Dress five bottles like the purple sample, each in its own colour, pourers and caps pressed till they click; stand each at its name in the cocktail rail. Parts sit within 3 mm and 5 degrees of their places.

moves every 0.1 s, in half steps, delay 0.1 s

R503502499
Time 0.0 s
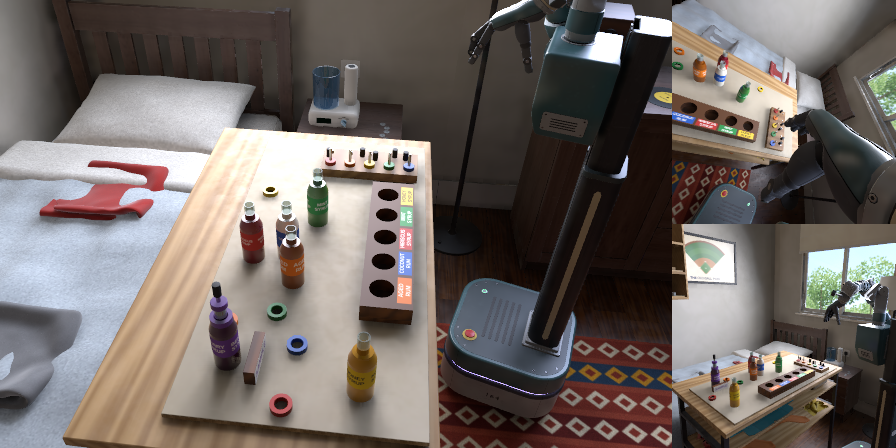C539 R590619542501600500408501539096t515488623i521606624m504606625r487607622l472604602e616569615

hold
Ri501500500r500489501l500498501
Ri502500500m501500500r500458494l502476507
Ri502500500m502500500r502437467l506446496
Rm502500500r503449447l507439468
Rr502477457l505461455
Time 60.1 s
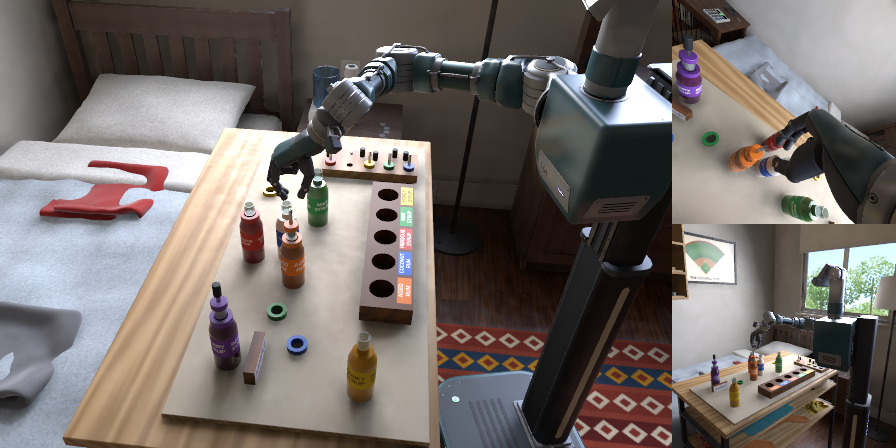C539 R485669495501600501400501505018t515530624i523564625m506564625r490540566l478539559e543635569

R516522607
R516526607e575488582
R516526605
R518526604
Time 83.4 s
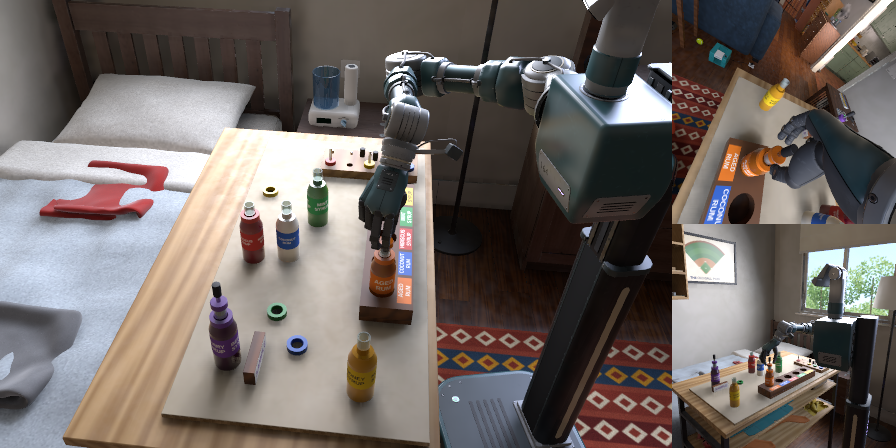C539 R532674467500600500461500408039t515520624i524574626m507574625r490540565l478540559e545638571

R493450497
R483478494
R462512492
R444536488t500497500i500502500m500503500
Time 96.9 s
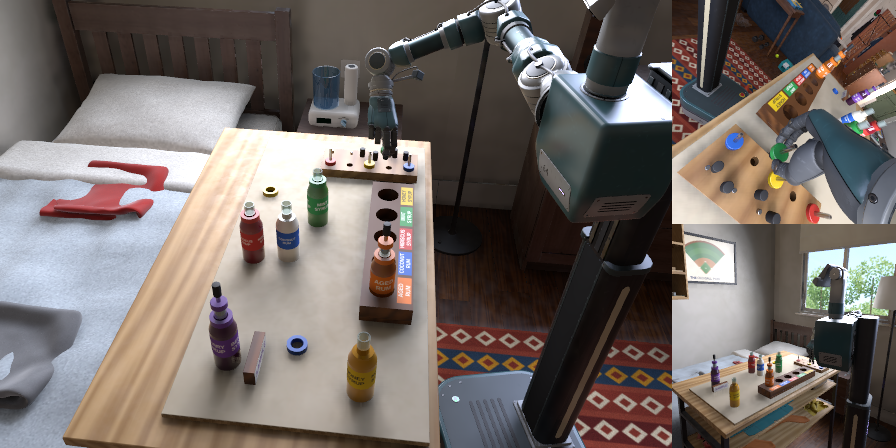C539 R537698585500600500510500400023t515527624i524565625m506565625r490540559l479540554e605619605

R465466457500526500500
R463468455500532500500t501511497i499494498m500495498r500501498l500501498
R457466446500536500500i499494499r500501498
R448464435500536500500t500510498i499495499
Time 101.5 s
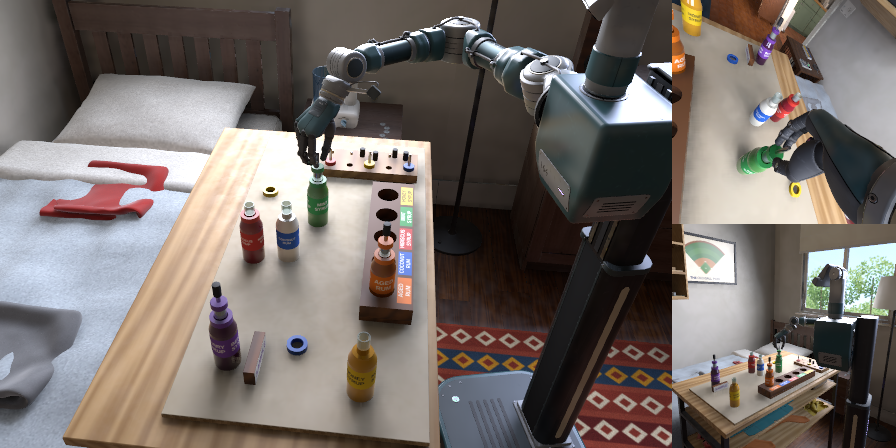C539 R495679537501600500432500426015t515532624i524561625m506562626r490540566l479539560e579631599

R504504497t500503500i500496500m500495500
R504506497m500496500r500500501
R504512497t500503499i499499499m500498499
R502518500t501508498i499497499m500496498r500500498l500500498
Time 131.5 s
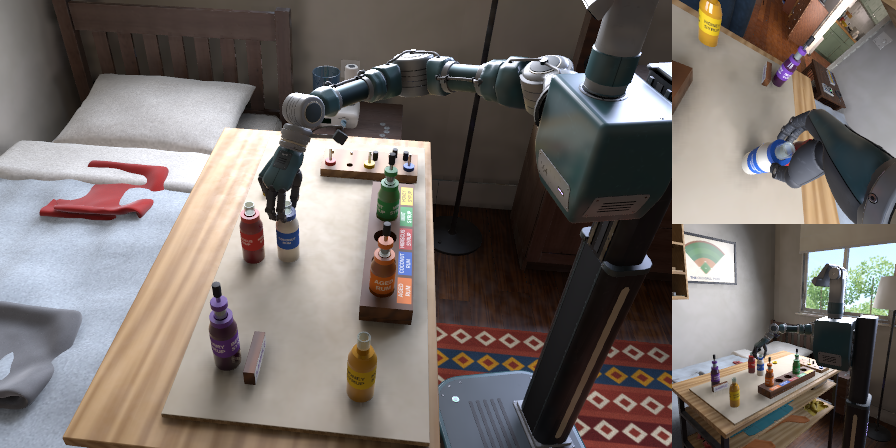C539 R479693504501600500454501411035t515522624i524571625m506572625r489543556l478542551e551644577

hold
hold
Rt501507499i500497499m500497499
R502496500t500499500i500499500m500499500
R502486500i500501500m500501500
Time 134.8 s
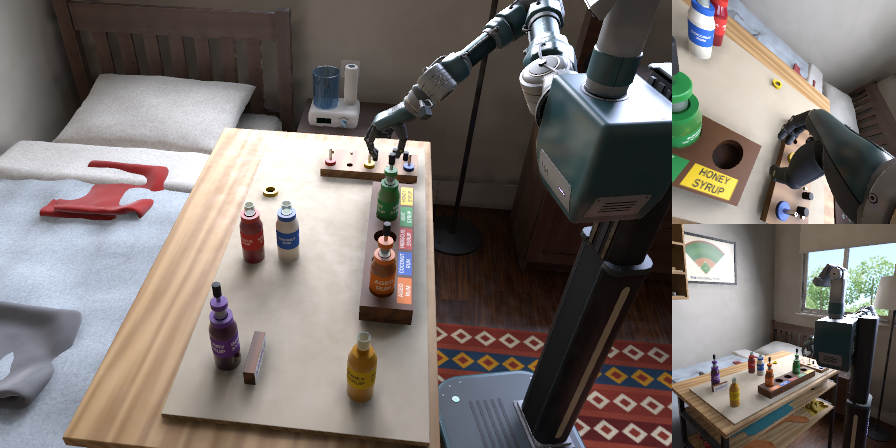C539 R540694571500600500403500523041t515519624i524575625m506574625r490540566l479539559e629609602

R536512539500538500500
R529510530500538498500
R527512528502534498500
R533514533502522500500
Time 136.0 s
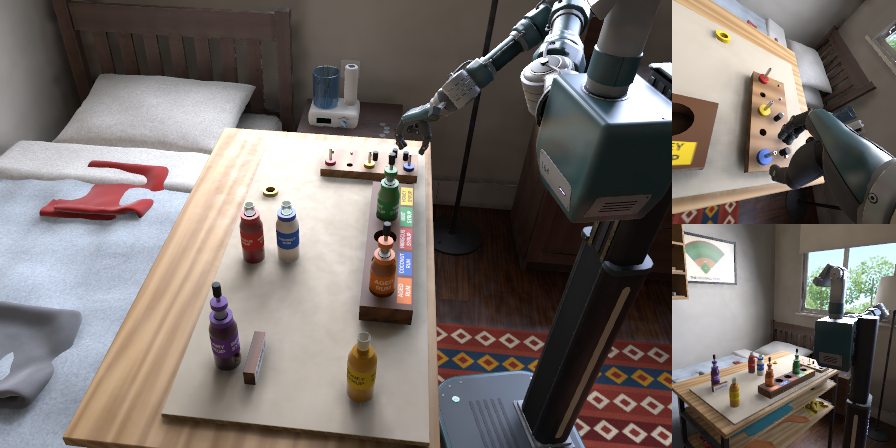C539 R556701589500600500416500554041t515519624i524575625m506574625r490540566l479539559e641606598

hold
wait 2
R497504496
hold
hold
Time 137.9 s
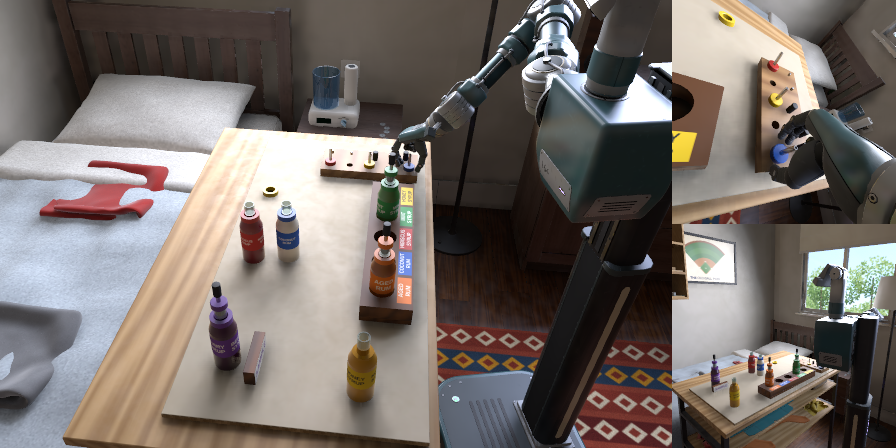C539 R555715589500600500416500554039t515519624i524574625m506573625r490540566l479539559e634614602

Rt500504500i500495500m500495500
Rt500504500i500495500m500496500
Rt500504500
Rt500504500
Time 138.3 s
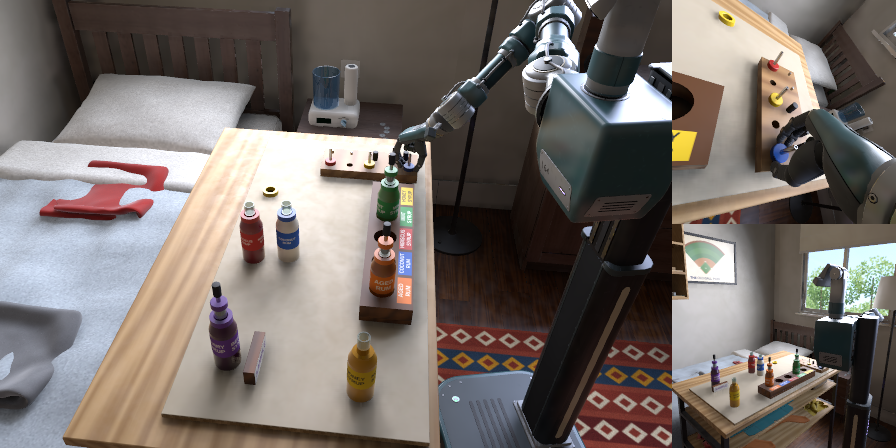C539 R556715589500600500416500554028t515524624i524567625m506567625r490540566l479539559e634615602

R500500498t500504499i500498499m500497499
R500490498t500508498i499496499m500495498r500500498l500500498
R499478496t501513496i499493498m500492497r500500497
R499460494m500493498l501500497
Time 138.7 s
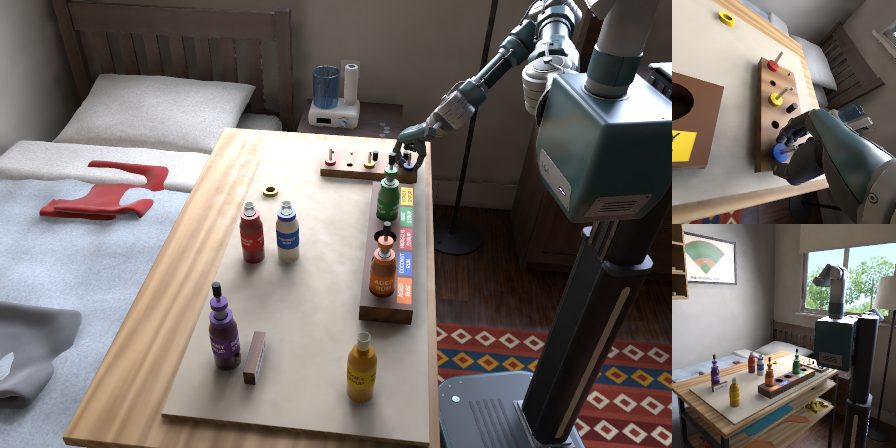C539 R556714589501600500416500554024t515527624i524565625m506566625r490540565l479540558e635614602

R495448491500500498500m500493498r500500497
R477438471r500500497l501501498
R458436452500498500500l500500498
R439444432500492500500r500500497l500500498
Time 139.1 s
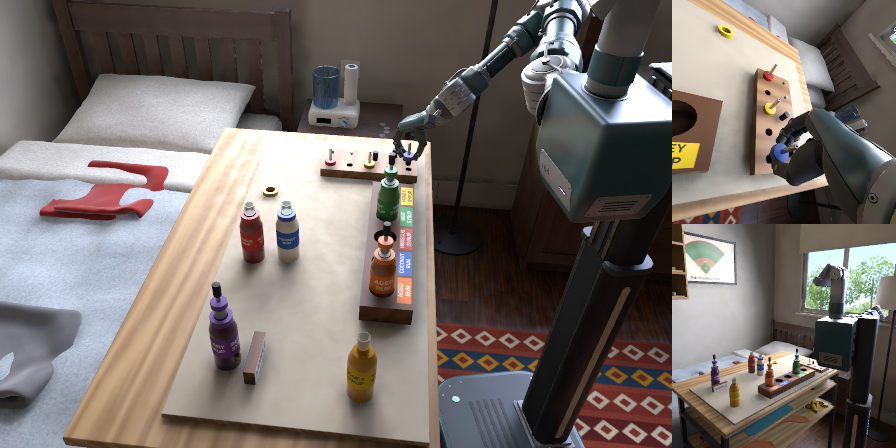C539 R553702586501600500416501554023t515527624i524565625m506565625r490540561l479540555e636609601

R432454423500488500500
R427464418500488500500r500501497l500501498
R427470416500488500500
R426472414500490500500
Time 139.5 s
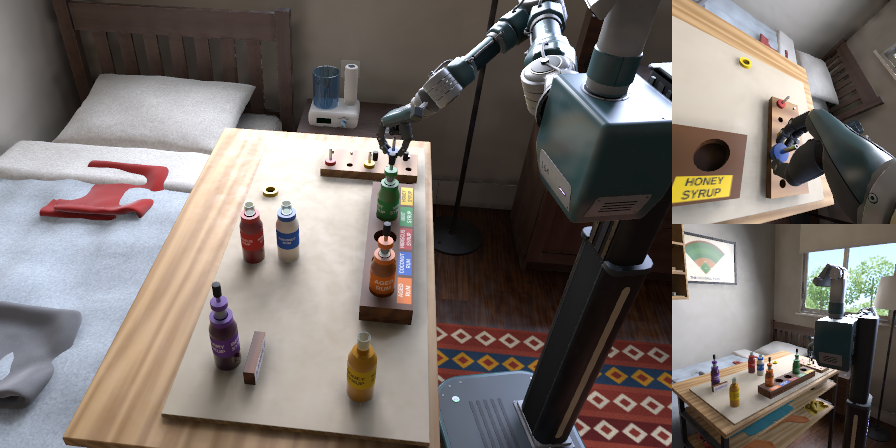C539 R539693570501600500412501547023t516527624i524565625m506565625r490541558l478540553e619615605

R426472414500490500500r500501499l500501498
R426472414500490500500
R426474414500490502500
R427472416500490502500r500501499
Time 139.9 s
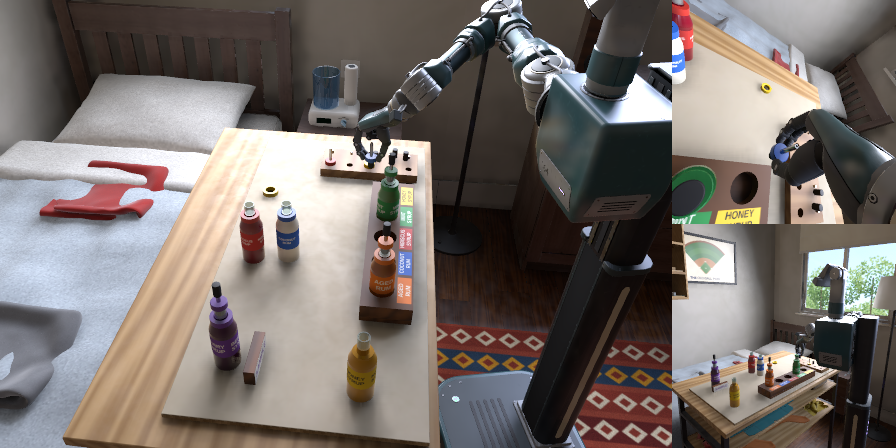C539 R523687553502600500409501541023t516527624i524565625m506565625r490542557l478542551e596624604

R429472416500490500500
R429472416500490500500e395522463
R429474416500490500500e398514455
R427472416500492502500e401504448
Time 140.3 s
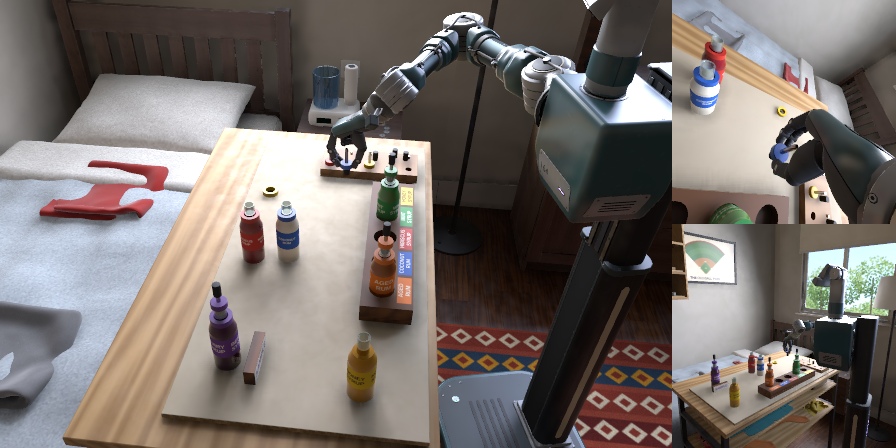C539 R508682536502600500406501534023t516527624i524565625m506565625r490542556l478542551e573630596

R429472416500492502500e409502445
R429472416500488502500e416504440
R429474418500486500500e424504437
R431478419500488500500e430496436
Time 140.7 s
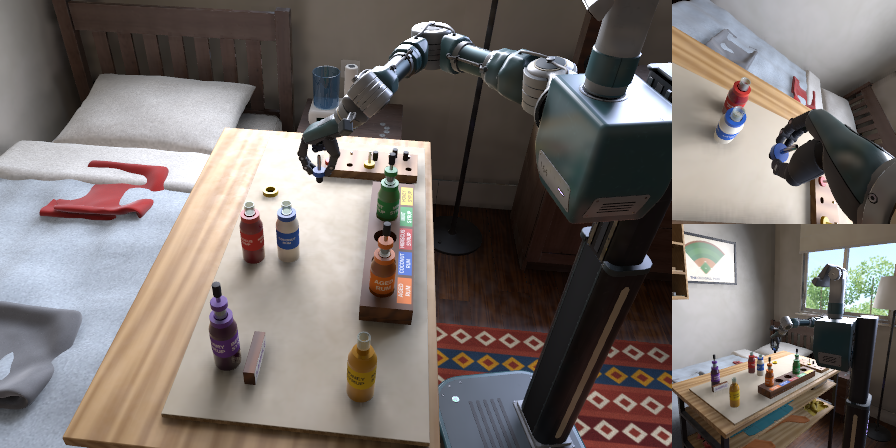C539 R492676519501600501404501527023t516527624i524565625m506565625r490542556l478542551e555631583

R438480424498492502500e437496435
R453490440e453500446
R467498458500498502500e470498464
R485506480e485502480
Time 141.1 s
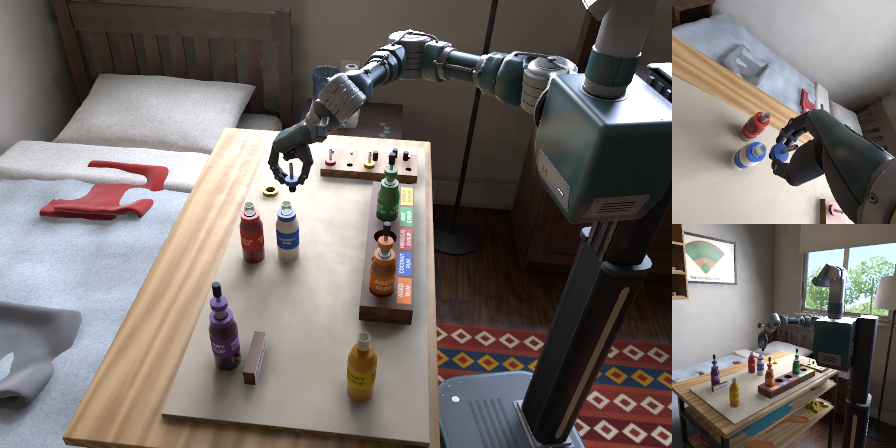C539 R480673505501600500402501522023t516527624i524565625m506565625r490542556l478542551e544631572

R497508492e495502493
hold
hold
R502500498
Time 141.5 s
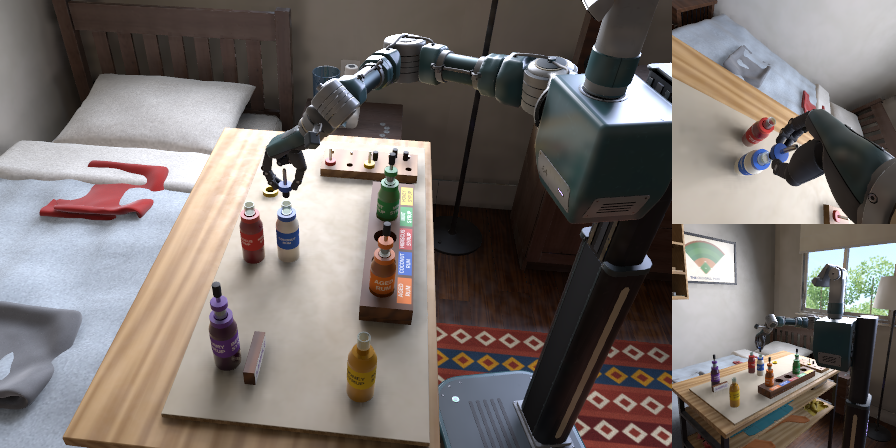C539 R479674504501600501402501522023t516527624i524565625m506565625r490542556l478542551e544631571

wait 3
R504500499
hold
R504500499t500511498m500492497
hold
hold
R502508498
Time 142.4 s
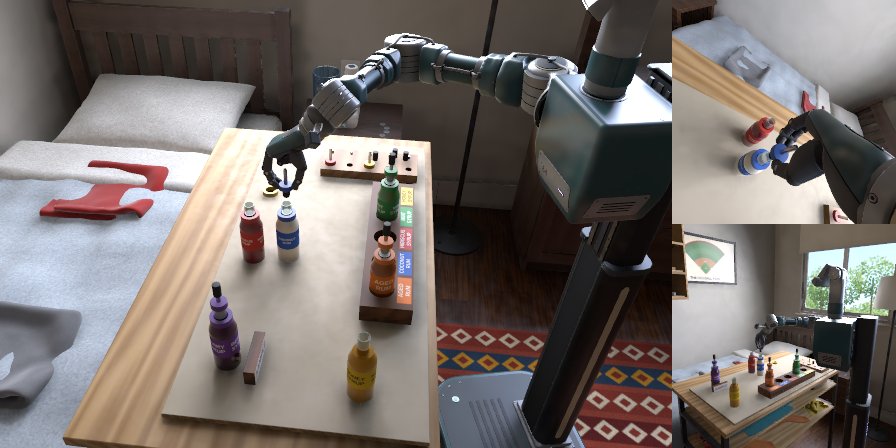C539 R479674504501600500402501522023t515527624i524564625m506565625r490542556l478542551e544631571

R502518498
R502526500i499496499m499494498
R504528499t500511498
R504528499t500510498i499497500m500495498
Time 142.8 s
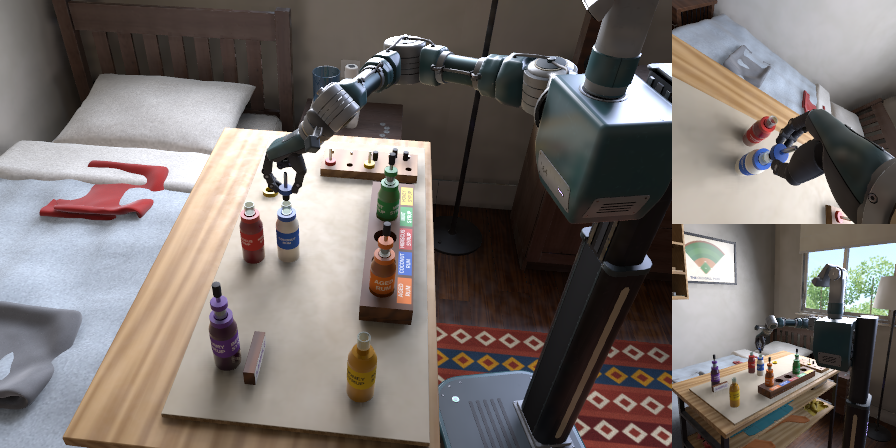C539 R479677504501600500402501522023t515527624i524565625m506565625r490542556l478542551e544633571

R504526497t500509498
R504522497t499507498i500497499m500496498
R504514497t499505499i500498500m500497499
R502506498t499503499i500499500r500500501l501500501
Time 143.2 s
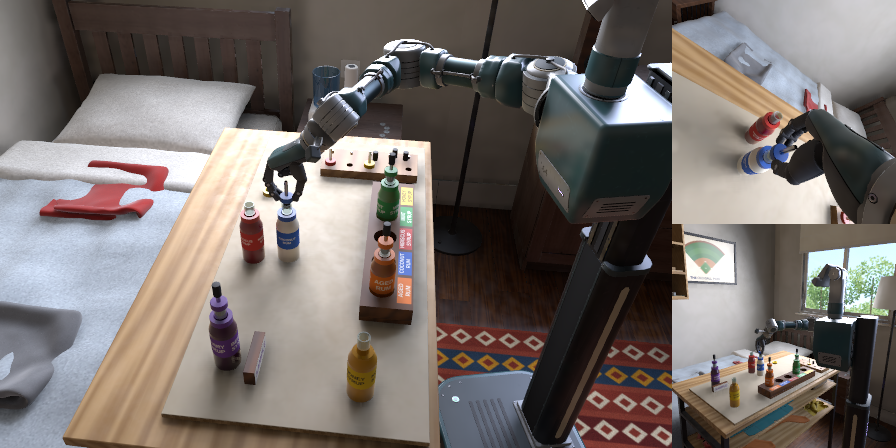C539 R479682504501600500402501522023t515527624i524565625m506565625r490542556l478542551e544635571

Rt500504499r500500502l501499502
Rt500503499
Rm500497499r500499502l500499502
Rm500498499
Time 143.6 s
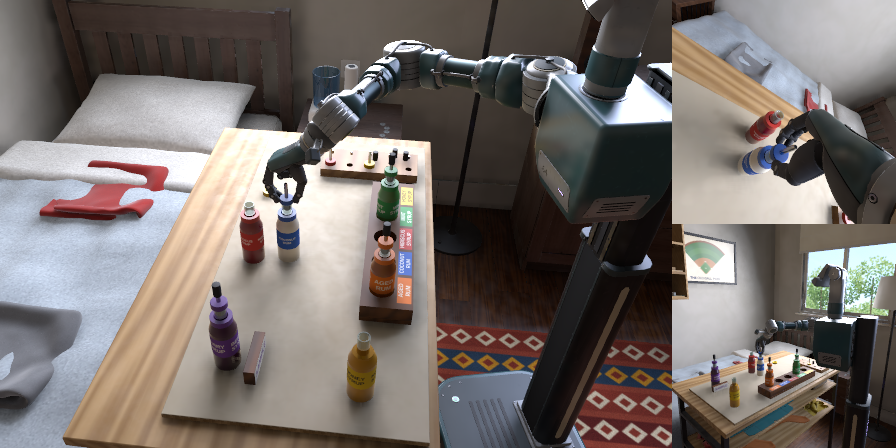C539 R479683504501600500402501522025t515526624i524565626m506565625r490542559l478540553e544635571

R504494497t500501500i500499500m500499500r500500499l500501500
R504488497t500499500i500501500m500501500l500501499
R504486499i500502500m500501500
R504488499t500498500i500503500m500502500
R504492499t500498500i500503500m500503500
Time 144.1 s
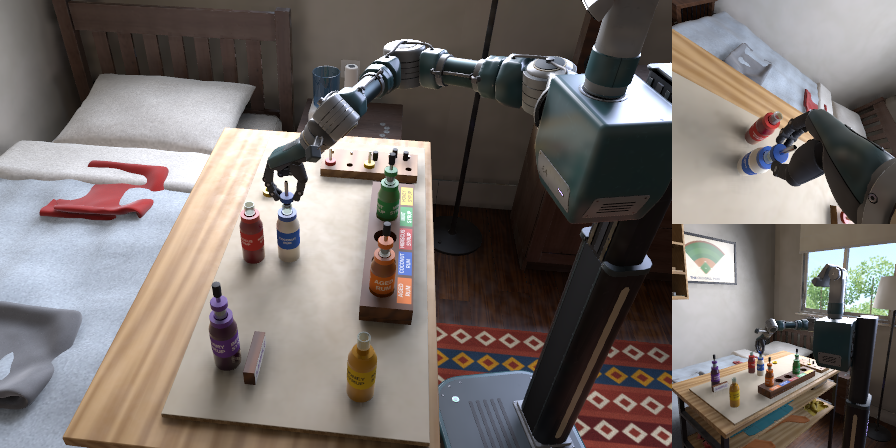C539 R479681504501600501402501522027t515525624i524567626m506567625r490542558l478541552e544635571

R504496497t500503500i500496500m500497500r500498509l501498507
R502498498t500510500i500494500m500493500
R502498498t500512500i500494500m500490500
Rt500505500i500494500m500495500
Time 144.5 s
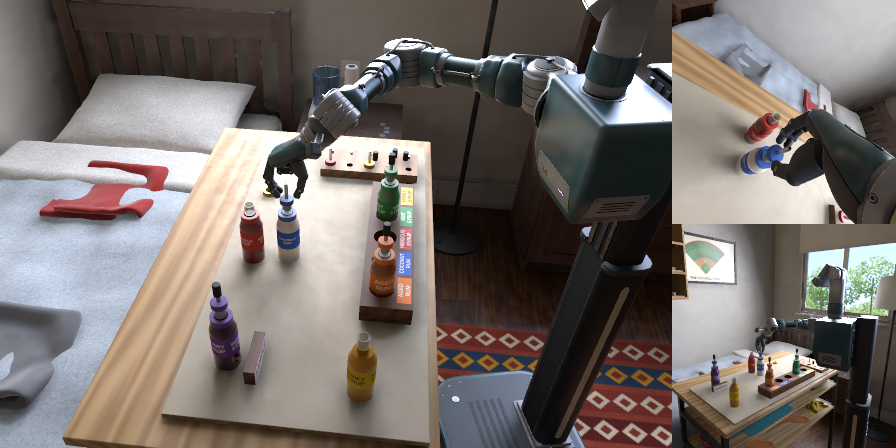C539 R479679504501600500402501522019t515529624i524564626m506563625r490540565l479539559e544634571

R504502497t500504500i500494500m500496500
Rt501502499i499497499m500498499r500500499
R502506500t501507498i499497498m500496498r500500498l500500499
R502512500t500499500i500499500m500499500r499500500l500500501
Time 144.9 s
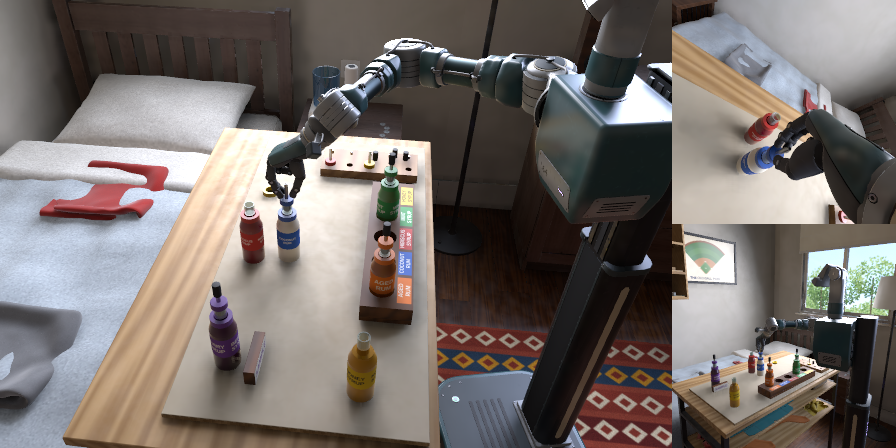C539 R479679504501600500402501522007t515535624i523558625m506558625r490540566l479539559e544634571

R504520499t500503500i500497500m500498500r500500499l500500499
R504528497t500506498i500495499m500497499r500501498l500500498
R506538497t501511496i499495498m500495498r500500497
R506546499i499494498r500500497l501500497e502508502
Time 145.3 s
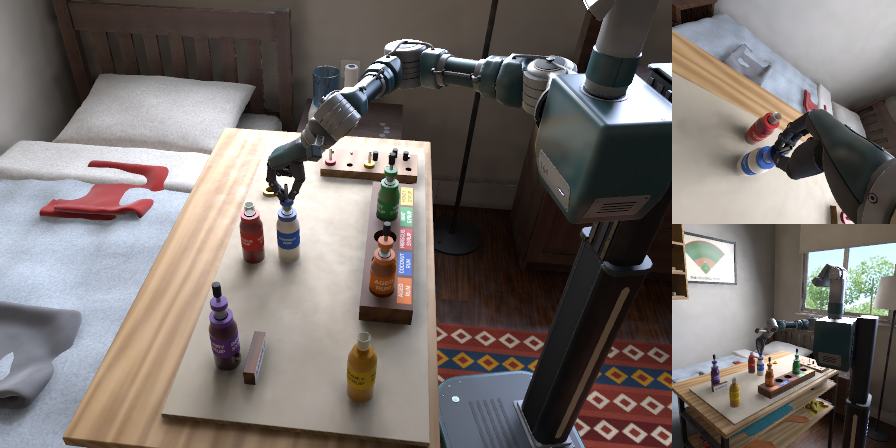C539 R479681504499600500402500522002t515538623i523555625m506555624r490540564l479539558e544636571

R504552501r500500497
R504552501r500500497l501501498
Rr500500497l500501498
hold
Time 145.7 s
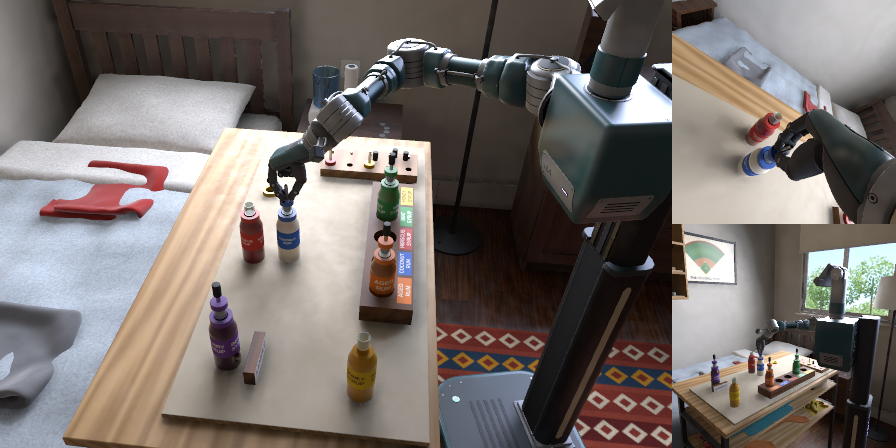C539 R479681504498600499402498522001t515538622i523554624m506554624r490540560l479540554e545635572

Rr500501497l500500498
hold
R504540499i499496499l500501498
R504526499
R502512500r499501499
R504502499t501507498i499497499r500501499
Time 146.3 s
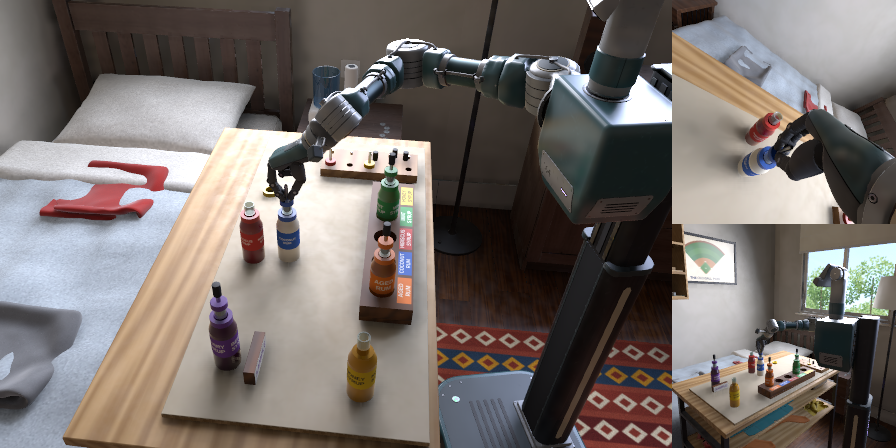C539 R479681504500600500402500522000t515538622i523553624m506553624r490541557l478541552e544635571

R504496499t500502500i500499500m500499500
R504490497t500499500i500501500m500501500r500499501
R506482497t500499500i500502500r500499501
R506470497t500498500i500502500m500502500
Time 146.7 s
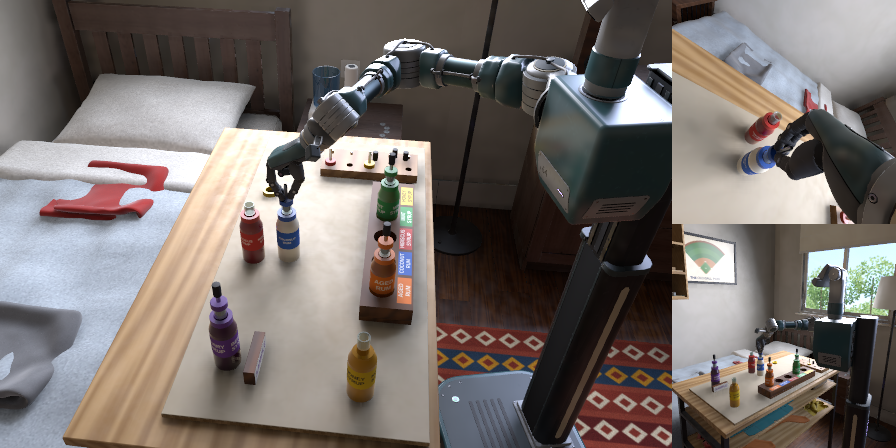C539 R479680504501600500402501522002t515537623i523554624m506554624r490541557l478541552e544634571

R504456499t500498500i500503500m500502500
R502446500i500503500m500503500
R507454507i500503500l500499501e503472508
R513474518t500498500i500504500m500505500r500500503
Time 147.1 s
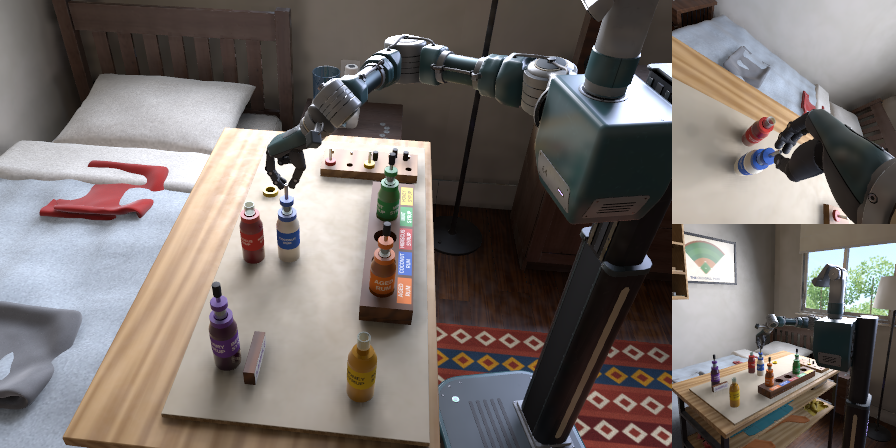C539 R479671504501600500402501522007t515535623i523557624m506557624r490541557l478541552e544630572

R527494542t500497501i501504501m500504501l500498505
R538510563t500495501i501505501m500505501
R549520580500504500500t500494501i500505501m500505501r500500505
R552528587500508500500i500504500l501500502
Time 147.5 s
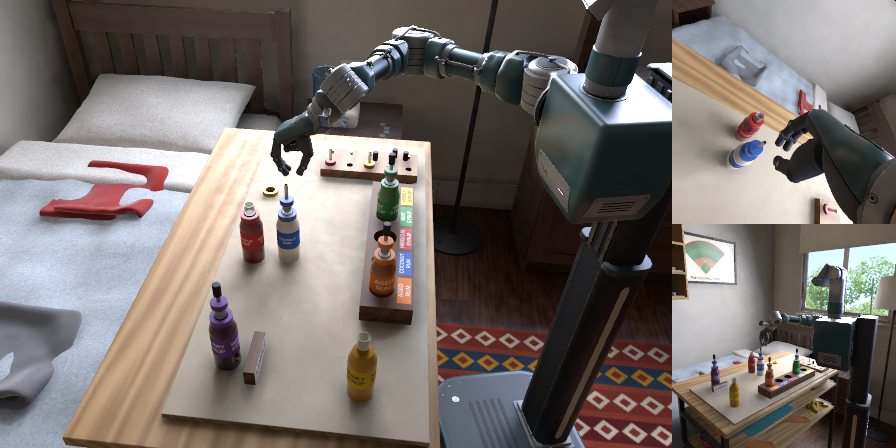C539 R485670514501600501402501522016t515531624i524562625m507563625r490541561l478539556e553630582

R552532589500508500500r500500504l501500502
R552534591500506500500i500501500
R554534591500504498500r500500502l500500502
R554534591500504498500
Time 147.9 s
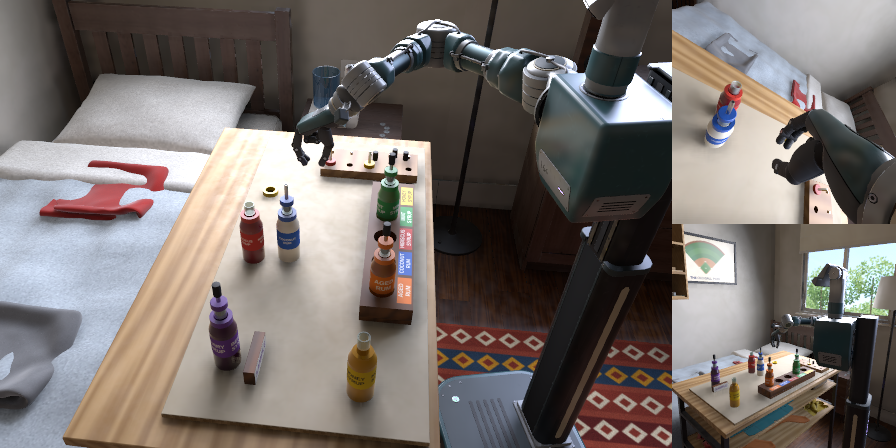C539 R495676533500600500404500527023t515528624i524566625m507566625r490541565l479539558e571630595

R554534589500506500500
R554536589500506500500
R552536591500506500500
R552534591
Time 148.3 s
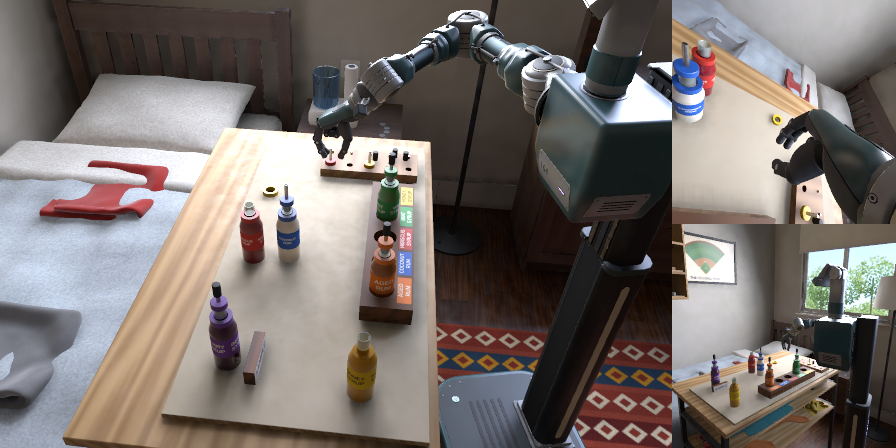C539 R506683552501600500405501530023t515528624i524566625m507566625r490541566l479539560e592625603

R552534591502504500500
R554534589502506500500e593472512
R552534589500506500500e588476505
R552534591500506500500
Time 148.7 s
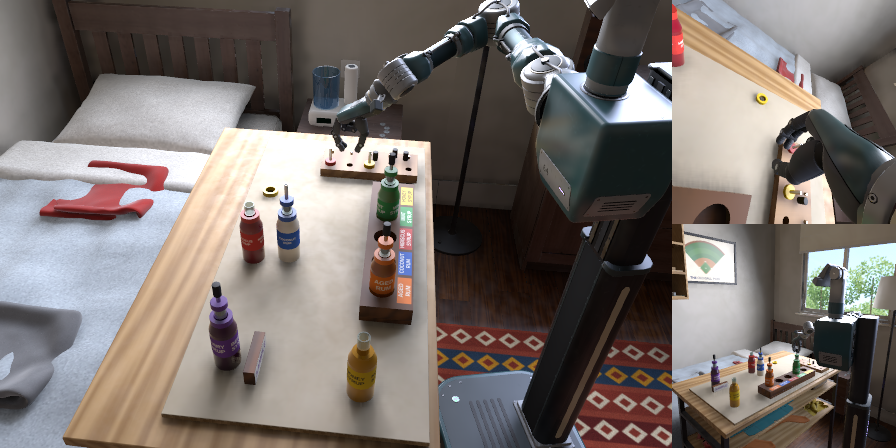C539 R518691573501600500406501534023t515528624i524566625m507566625r490541566l479539560e610620606

R552536591500506500500
R554538589500508500500
R549536584
R544536574
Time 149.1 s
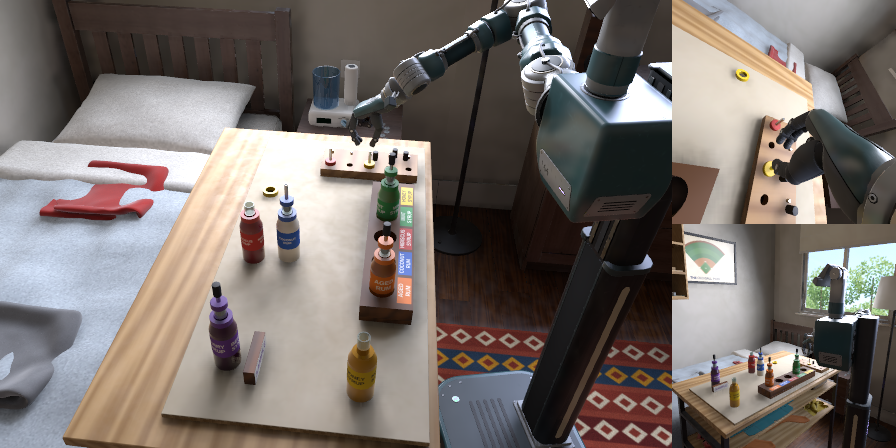C539 R527697590501600499408501538023t515528624i524566625m507566625r490541566l479539560e623614605

R532532554
R522528535
R510520515
R503514504
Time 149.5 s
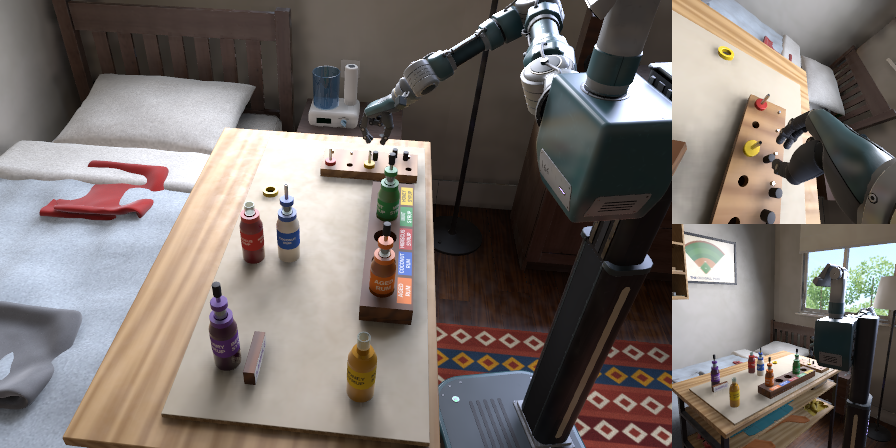C539 R533703601501600499408501538023t515528624i524566625m507566625r490541566l479539560e625612604

hold
hold
hold
hold
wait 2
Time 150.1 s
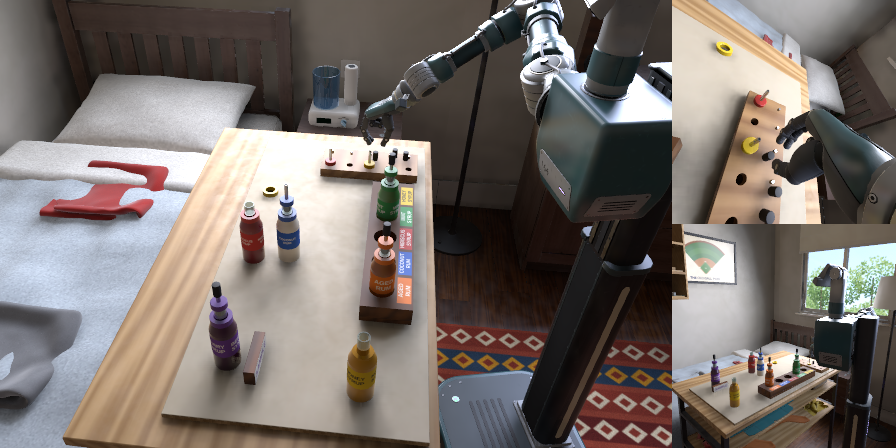C539 R533704601501600499408501538023t515528624i524566625m507566625r490541566l479539560e625613604

R499502496
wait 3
R502510498
R502518498
R501532496
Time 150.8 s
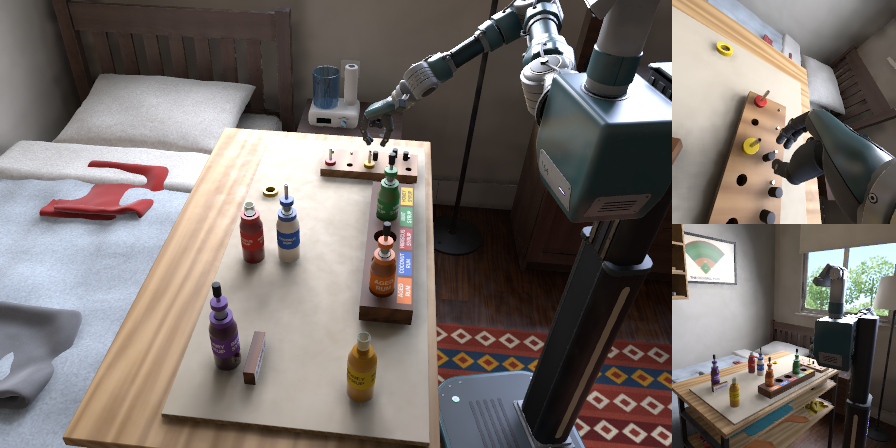C539 R533706601501600500408501538023t515528624i524566625m507566625r490541566l479539560e624613604

R501540496
R502536498
R502524498
R502514498
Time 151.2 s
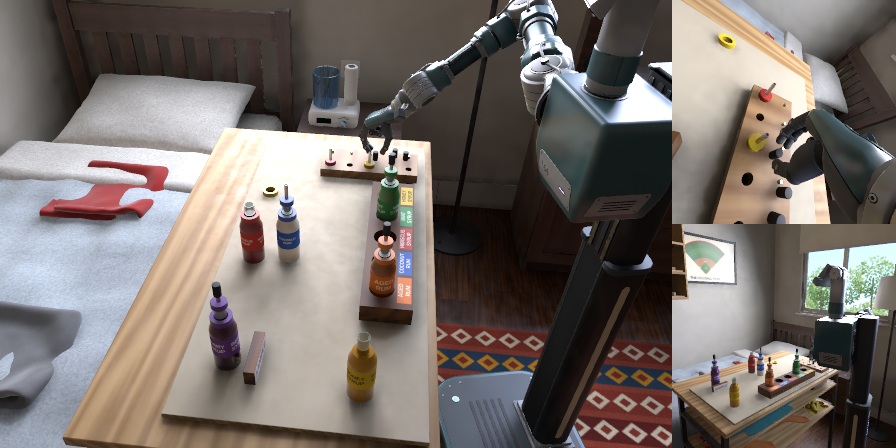C539 R533712601501600499408501538023t515528624i524566625m507566625r490541566l479539560e621616605

Rt500502500i500497500m500497500
R502504498t500505500i500495500m500495500
R502504498i500495500m500495500
Rt500504500i500495500m500495500
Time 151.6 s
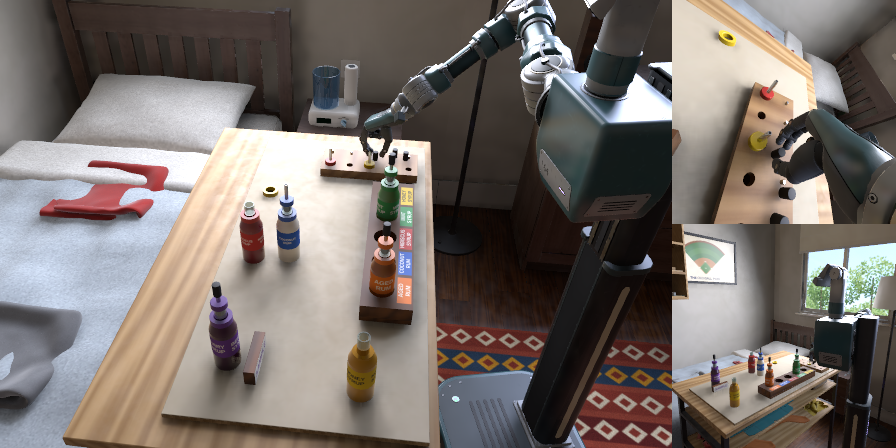C539 R533713601501600499408501538016t515531624i524562625m507562625r490541566l479539560e621616605

Rt500504500i500496500m500496500
Rt501500500i500499500m500499500
Rt501505499i500498499m500497499r500500499l500500499
Rt501506498r500500497l501500497
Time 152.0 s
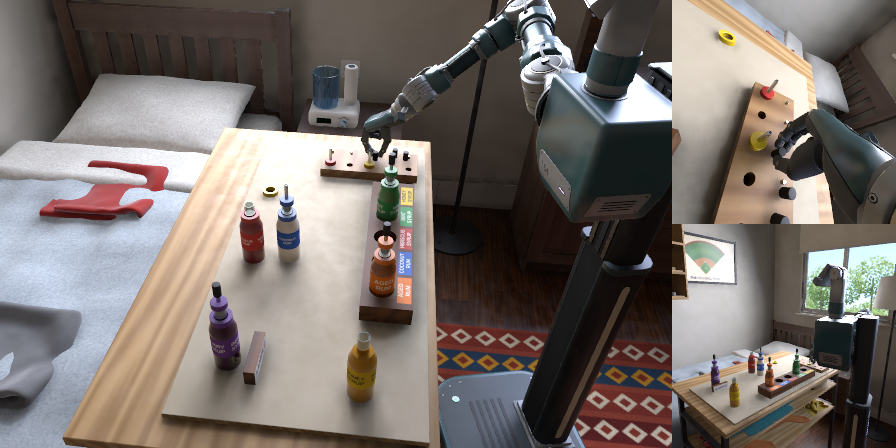C539 R533713601501600499408501538011t515533624i524559625m507559626r490541566l479539560e621616605

R502492498
R501476496t500505498i499497499m499497498r500500497
R499454492t500505498r500500497l500500498e528486496
R494434485t500506498i499496499m500496498l500500498
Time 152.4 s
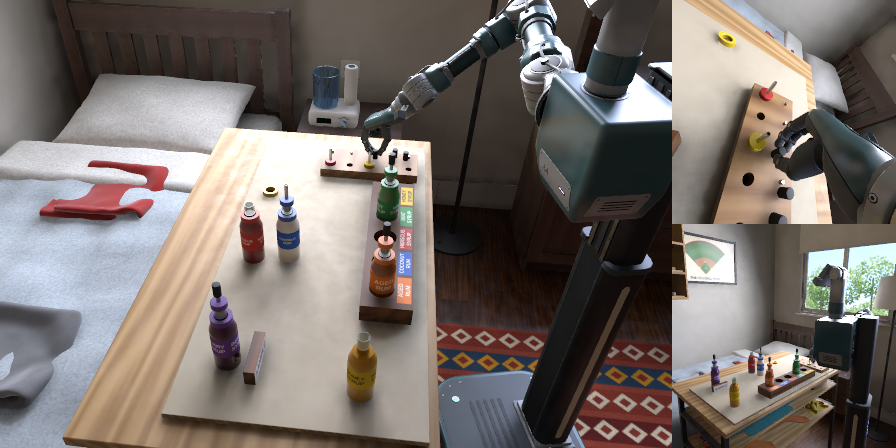C539 R533710600501600499408501539008t516535624i524558625m506558625r491540563l479539557e623615604

R482422464r499500497l500501498
R471422444r499500497l501501498
R460430425500496500500t499507499i499496499l501501498
R455442416500494500500t499508498r500501497l500501498
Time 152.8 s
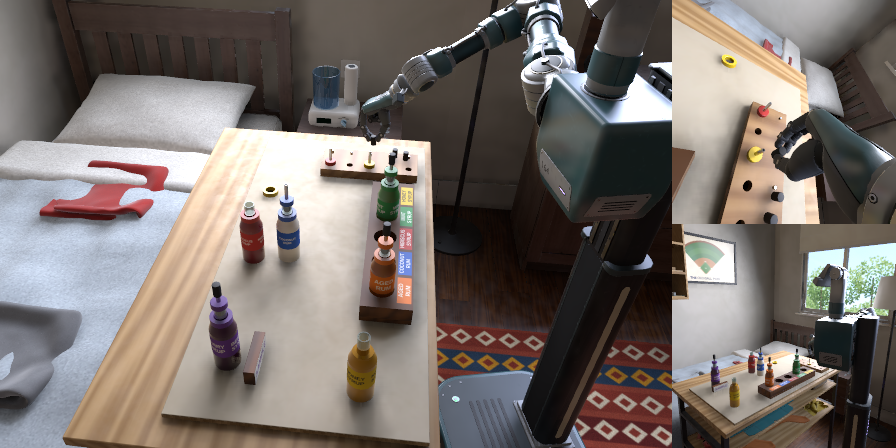C539 R528694593501600500408501538008t516535623i524558625m507558625r490540559l479540554e624613604

R452454410500494500500t500509498m499496499
R449464407500494500500i499496498m499495498l500501498
R447468403500494500500t501509497r500501499l500501499
R447468403500494500500r500501499l500501499
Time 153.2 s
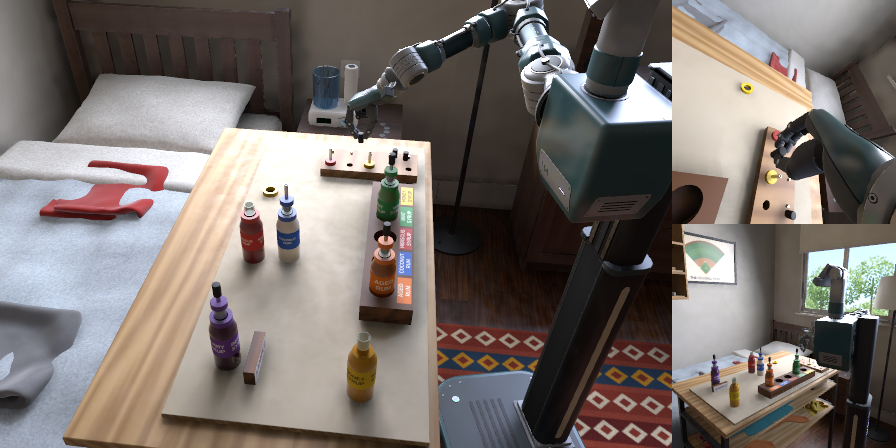C539 R518684574501600500406501534007t515536624i523557625m506558625r490541557l478541552e610619606

R449468405
R451468404500496500500
R449468405500494500500
R449468405500494500500
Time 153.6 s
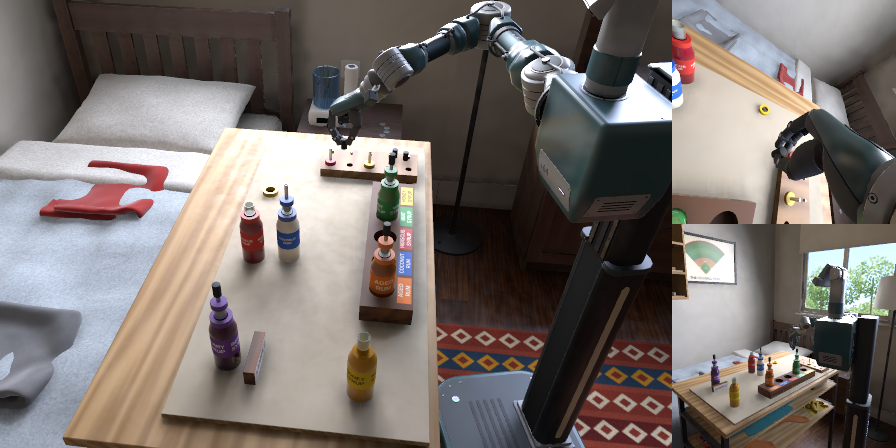C539 R507678555501600500405501531007t515536624i523558625m506558625r490542556l478542551e589626603

R449468405500496500500e397520463
R451468404500496502500e400508457
R451468404500496502500e401506446
R451468404500494500500
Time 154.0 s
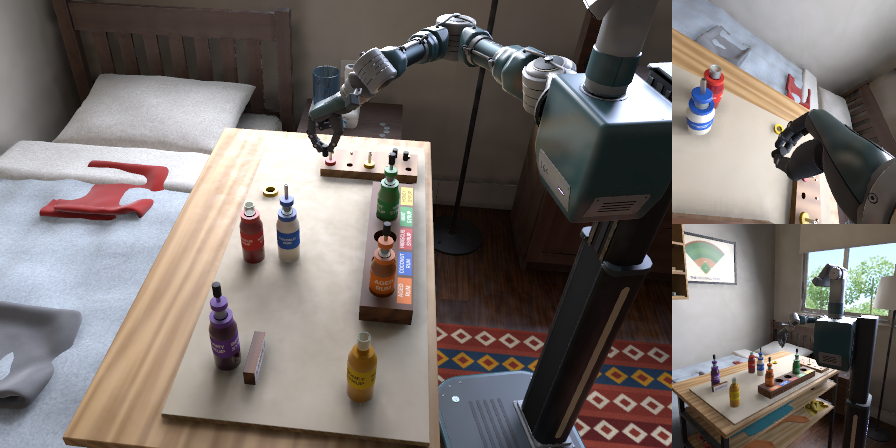C539 R496671536501600500404501528007t515536624i523558625m506558625r490542556l478542551e568629593

R451468404500494500500t499508498r500501499
R451470404500492502500
R454474408500494502500
R457478416
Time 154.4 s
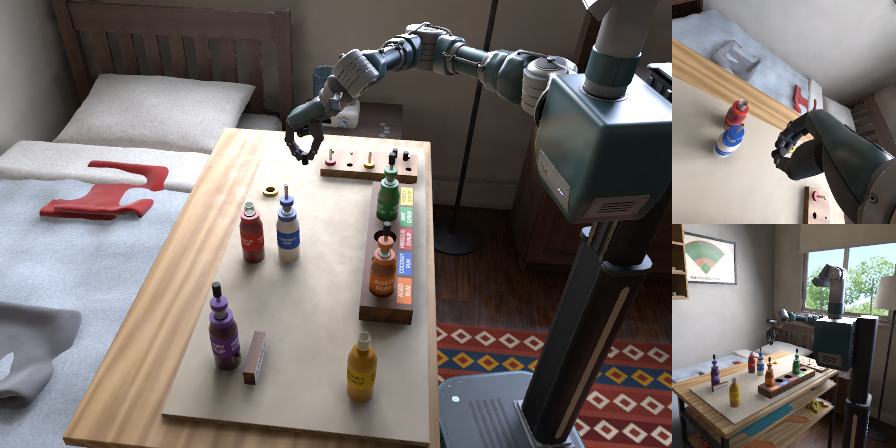C539 R486665516501600500403501523007t514535624i523557625m506558625r490543556l478542551e550630579

R466490434
R477498455e470494462
R491506479e487496484
R499508492e498494498
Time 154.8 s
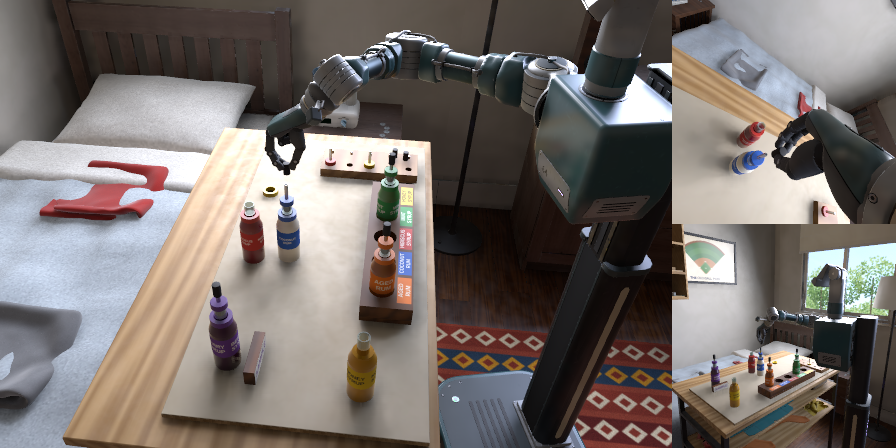C539 R479663504501600500403501522007t514535624i523557625m506558625r490543556l478542551e543629570

Re500500500
hold
hold
hold
